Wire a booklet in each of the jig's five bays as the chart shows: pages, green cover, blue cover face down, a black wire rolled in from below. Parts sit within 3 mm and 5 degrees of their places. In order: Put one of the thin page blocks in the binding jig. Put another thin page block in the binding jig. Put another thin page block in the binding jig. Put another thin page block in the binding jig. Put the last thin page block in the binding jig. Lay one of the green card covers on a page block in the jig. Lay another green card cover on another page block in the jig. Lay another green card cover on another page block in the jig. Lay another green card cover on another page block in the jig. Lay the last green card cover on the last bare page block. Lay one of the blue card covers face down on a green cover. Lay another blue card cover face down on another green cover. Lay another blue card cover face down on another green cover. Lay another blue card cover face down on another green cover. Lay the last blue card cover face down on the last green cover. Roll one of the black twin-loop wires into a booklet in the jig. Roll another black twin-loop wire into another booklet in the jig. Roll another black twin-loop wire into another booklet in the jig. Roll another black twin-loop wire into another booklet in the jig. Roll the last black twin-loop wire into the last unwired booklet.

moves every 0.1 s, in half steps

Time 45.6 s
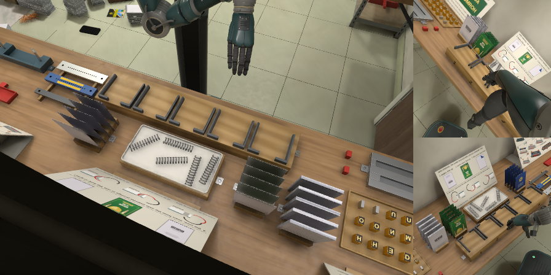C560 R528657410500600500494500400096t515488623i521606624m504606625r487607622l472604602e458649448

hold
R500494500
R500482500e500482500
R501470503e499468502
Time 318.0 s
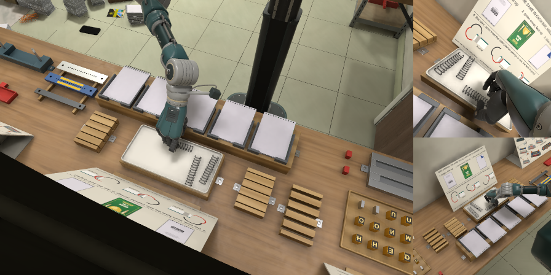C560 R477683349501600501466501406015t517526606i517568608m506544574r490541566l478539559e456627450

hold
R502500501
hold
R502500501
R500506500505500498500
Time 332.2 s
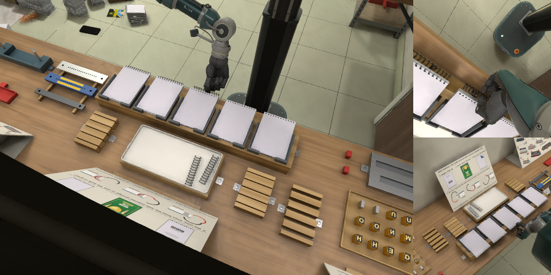C560 R498690401469541414516591538002t517534606i518557608m507543569r490540561l479540556e447619468

R498498495
hold
hold
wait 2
R504496502
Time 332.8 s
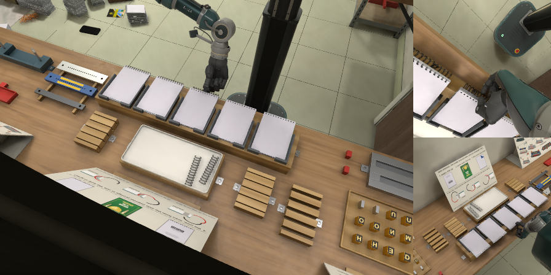C560 R497689400469541414516591538002t517534606i518557608m507543569r490540561l479540556e447618468

R504492502
R502490501
R502490501497500501500
R502490501492500503500
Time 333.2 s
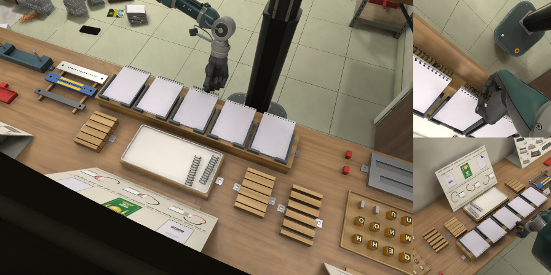C560 R497688400469541414516591537002t517534606i518557608m507543569r490540561l479540556e447618468

R504494502481500507500t500502499i501496498m500500499r500501499l500500499
R504500502472500511500
R504504502467500513500e512522512
R504504502465500512500
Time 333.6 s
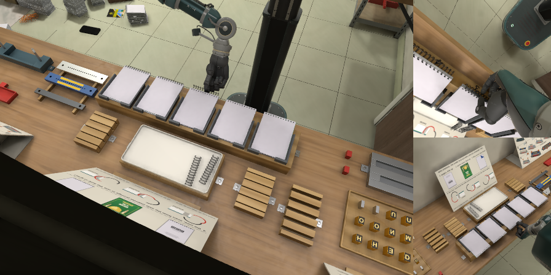C560 R497687400467522408509598520002t517533607i519557608m507543568r490541561l479540555e448621471

R504504502464500514500
R504504500464500514500
R504504500464500514500
R502504501464500514500
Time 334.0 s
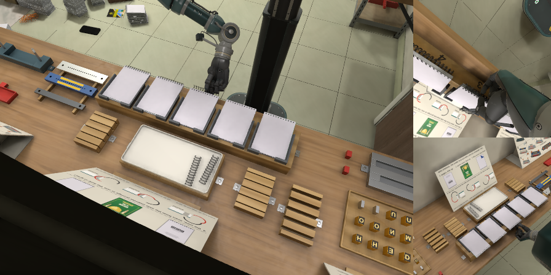C560 R497687400466494406499600494002t517533607i519557608m507543568r490541561l479540555e452628473

R502504501472500511500
R502502501480500508500
hold
R502500501497500501500
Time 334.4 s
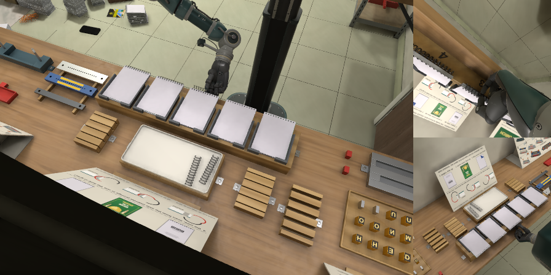C560 R497687400467478408493597479002t517533607i519557608m507543568r490541561l479540555e455632474

hold
hold
Rt500501500i500498499
R502496501500498500500t501500500i500499500
R502494501502496501500t500499500i500501500
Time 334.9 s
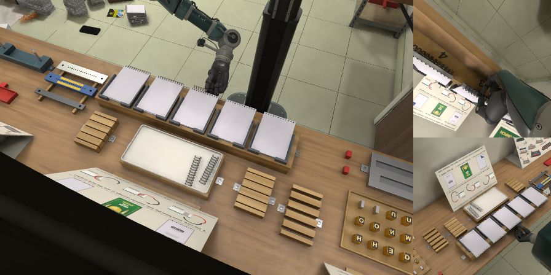C560 R497687400467477408493597478002t517533607i518557608m507543568r490541561l479540555e455632474

R502494501502494501500t500498500i500502500
R501492503502494501500t500497500i500503500
R499492502502490501500t500497500i500503500
R499494497502482501500t500494500i499509499m500500502r500500502l500500502
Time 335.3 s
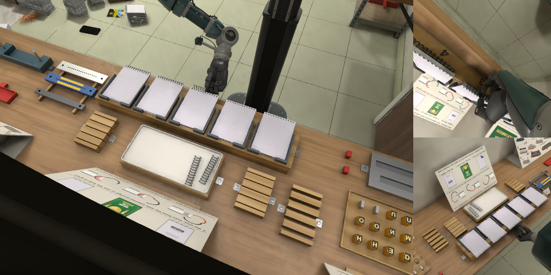C560 R497686400472479406494598480007t518530607i518560609m507543568r490541561l479540555e453629475

R498496495503474499500t500497500i499509499m500500504r500499503l500499503
R496498494504468500500i499508499m500500505r500499504
R495500493504466500500i499502500l500499503
R496500494502472501500i500498500r500500502
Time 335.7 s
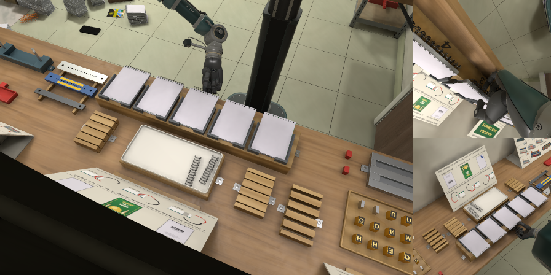C560 R497685399493482402499598482014t518527607i517570607m507543573r491540564l479539558e448620478

R500500496502480501500
R501500498506490501500e490478497
R502502501511496501500m500500501
R503504499517500501500
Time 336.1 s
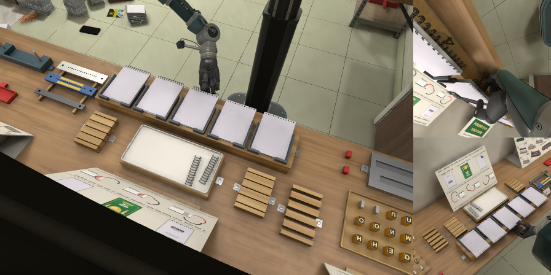C560 R496686398503486401500599486013t518527607i518567608m507543574r491540565l478539559e446615478

R504506497526504501500r499500501
R510504498529514500500
R519504498527526500500
R531504495521540497500
